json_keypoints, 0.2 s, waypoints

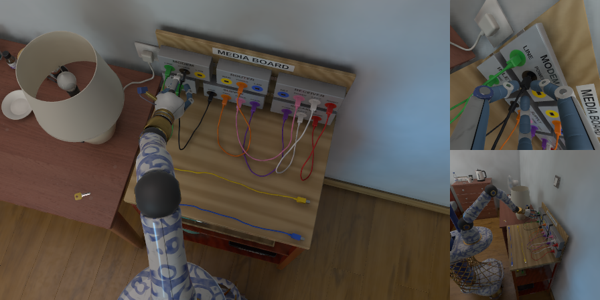R 737 113 954, 91 -12 -40, 9 -89 45, 23, tips 0 -20 147, 17 9 146, -17 10 146. Base. Camera 92 -105 2248, 33 4 -94, 12 -99 0
{"arm": {"points": [628.5, 126.6, 1002.3, 735.5, 131.9, 943.9, 739.3, 93.3, 963.6], "thumb": [0.0, -20.0, 146.6], "index": [16.9, 9.4, 146.5], "middle": [-17.1, 9.9, 146.3]}, "base": [0.0, 0.0, 0.000]}

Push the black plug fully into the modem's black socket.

{"arm": {"points": [629.3, 127.0, 1000.9, 736.4, 128.1, 944.0, 739.5, 97.4, 959.8], "thumb": [0.0, -15.0, 146.6], "index": [12.8, 7.4, 146.4], "middle": [-13.1, 8.0, 146.3]}, "base": [0.1, 0.0, 0.000]}
